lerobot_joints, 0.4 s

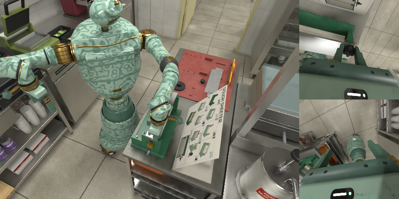R joints 122 77 -87 121 -126 141 -137, 359 -358 1140, 0 0 -100, -77 -64 0, 110. L joints 102 6 -85 43 130 -120 127, 626 95 1056, 0 0 -100, 76 -65 0, 32. Torso joints 322. Base. Camera 1009 -86 1780, -62 23 -75, 33 94 1
{"right_j1.pos": 121.6, "right_j2.pos": 76.7, "right_j3.pos": -86.6, "right_j4.pos": 121.2, "right_j5.pos": -125.7, "right_j6.pos": 141.3, "right_j7.pos": -136.9, "right_grip.pos": 100, "left_j1.pos": 102.2, "left_j2.pos": 5.7, "left_j3.pos": -84.7, "left_j4.pos": 42.6, "left_j5.pos": 129.8, "left_j6.pos": -120.3, "left_j7.pos": 127.4, "left_grip.pos": 29, "t1.pos": 321.5, "forward.pos": 0.0, "left.pos": 0.0, "turn_left.pos": 0.0}

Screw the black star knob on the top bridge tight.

{"right_j1.pos": 121.6, "right_j2.pos": 76.7, "right_j3.pos": -86.6, "right_j4.pos": 121.3, "right_j5.pos": -125.7, "right_j6.pos": 141.3, "right_j7.pos": -136.9, "right_grip.pos": 100, "left_j1.pos": 101.0, "left_j2.pos": 5.9, "left_j3.pos": -81.4, "left_j4.pos": 43.1, "left_j5.pos": 127.7, "left_j6.pos": -121.8, "left_j7.pos": 111.0, "left_grip.pos": 0, "t1.pos": 321.5, "forward.pos": 0.0, "left.pos": 0.0, "turn_left.pos": 0.0}
